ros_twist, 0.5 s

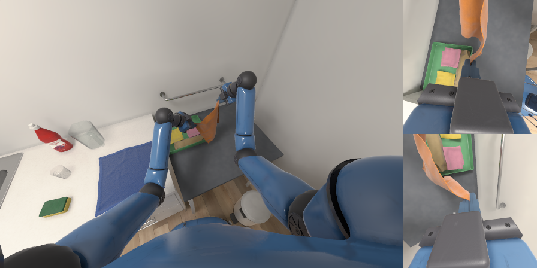R 678 -220 1158, 53 25 -81, 77 26 58, 5. L 608 -57 1064, 35 -56 -75, -94 -25 -25, 2. Base. Head -10 52. Camera 104 -13 1631, 60 -11 -79, -17 -98 0

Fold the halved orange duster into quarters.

right_twist: {linear: {x: -0.031, y: -0.013, z: -0.099}, angular: {x: 0.01, y: 0.05, z: 0.00}}
right_gripper: {position: 0.005}
left_twist: {linear: {x: -0.029, y: 0.038, z: -0.008}, angular: {x: 0.46, y: -0.09, z: 0.21}}
left_gripper: {position: 0.003}
cmd_vel: {linear: {x: 0.000, y: 0.000}, angular: {z: 0.000}}
head: {pan: 0.00, tilt: 0.00}
